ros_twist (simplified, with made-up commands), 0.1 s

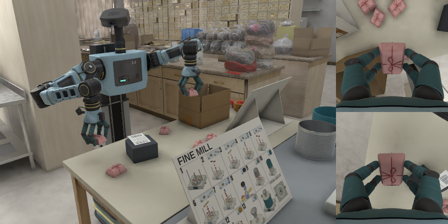R 430 -408 932, 0 0 -100, -35 94 0, 48, tips 19 -33 130, 19 32 131, -19 32 131, -19 -33 131. L 508 99 1048, 0 0 -100, -37 -93 0, 48, tips 19 32 131, 19 -32 131, -19 -32 131, -19 32 131. Base. Camera 1392 -887 1396, -69 64 -33, 69 72 -3

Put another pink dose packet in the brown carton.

right_twist: {linear: {x: 0.000, y: 0.000, z: 0.000}, angular: {x: 0.00, y: 0.00, z: 0.00}}
right_gripper: {position: 0.033}
right_thumb: {thumb_x: 0.000, thumb_y: 0.000, thumb_z: 0.000}
right_index: {index_x: 0.000, index_y: 0.000, index_z: 0.000}
right_middle: {middle_x: 0.000, middle_y: 0.000, middle_z: 0.000}
right_ring: {ring_x: 0.000, ring_y: 0.000, ring_z: 0.000}
left_twist: {linear: {x: 0.000, y: 0.000, z: 0.000}, angular: {x: 0.00, y: 0.00, z: 0.00}}
left_gripper: {position: 0.033}
left_thumb: {thumb_x: 0.000, thumb_y: 0.000, thumb_z: 0.000}
left_index: {index_x: 0.000, index_y: 0.000, index_z: 0.000}
left_middle: {middle_x: 0.000, middle_y: 0.000, middle_z: 0.000}
left_ring: {ring_x: 0.000, ring_y: 0.000, ring_z: 0.000}
cmd_vel: {linear: {x: 0.004, y: 0.001}, angular: {z: 0.03}}
